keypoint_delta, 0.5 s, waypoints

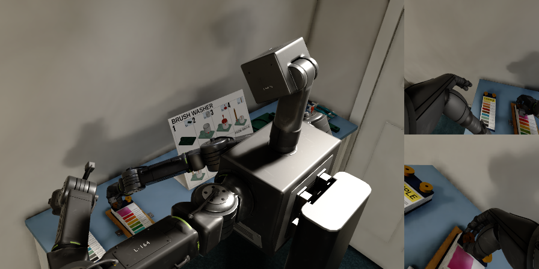R -225 1104 1077, 0 100 0, -69 0 72, 15, tips 10 24 104, 21 50 105, 4 53 105, -9 36 47, -18 35 43. L -276 826 805, 25 81 53, 97 -18 -18, 81, tips 12 11 103, 20 -89 104, 5 -90 106, -8 -34 55, -18 -33 50. Base. Camera 1157, 5 58 81, 100 -8 0

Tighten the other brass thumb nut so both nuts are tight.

R500499500506501494494501507t500494500i500507500m500506501r500500500l500500500 L500500500t500499500i500500500m500500500r500500500l500500500 B500500500
